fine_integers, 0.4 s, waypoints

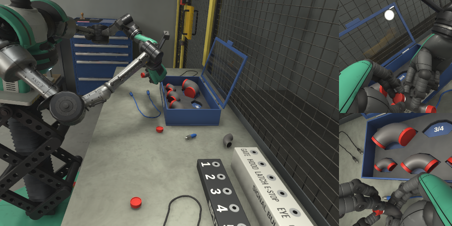R 515 22 148, -43 83 -35, 74 11 -66, 14, tips 14 33 124, 23 61 126, 7 62 126, -10 43 56, -22 42 51. L 519 42 178, 14 -31 -94, -93 29 -23, 11, tips 15 -33 123, 25 -59 125, 6 -60 125, -10 -43 56, -22 -42 51. Base. Camera 483 -994 462, 11 89 -45, 99 -10 5
51464,2203,14825,-15560,-11447,-2075,1397,1372,3272,12377,2311,6139,12598,680,6200,12633,-972,4276,5612,-2171,4198,5063,51888,4158,17795,17524,-24685,5239,1125,1506,-3340,12341,2458,-5898,12519,607,-6031,12464,-1028,-4293,5606,-2203,-4196,5119,0,0,0

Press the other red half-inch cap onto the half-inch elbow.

51429,2372,15366,-15461,-11489,-2161,59,1805,5847,11355,2103,4603,12039,517,4452,11812,-1001,4247,5600,-2102,4120,5121,51993,3539,15597,17502,-24612,5177,0,1828,-6291,11007,2075,-4172,11828,553,-4660,11859,-1041,-4311,5580,-2138,-4146,5076,1,6,0
